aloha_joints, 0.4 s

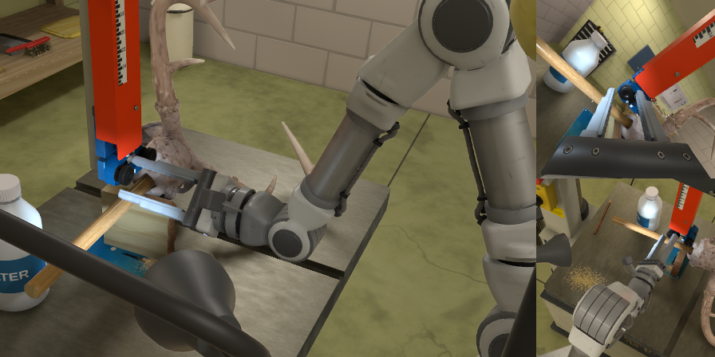R joints -26 20 11 140 -5 -70 133, 444 341 170, 75 66 0, 47 -53 71, 39. Torso joints 428. Camera -325 532 660, 76 -39 -52, -41 -91 8
[-0.459, 0.356, 0.196, 2.451, -0.086, -1.222, 2.318, 0.49, 0.428]

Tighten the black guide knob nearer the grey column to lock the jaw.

[-0.425, 0.051, 0.205, 2.520, -0.128, -0.793, 2.418, 0.75, 0.428]
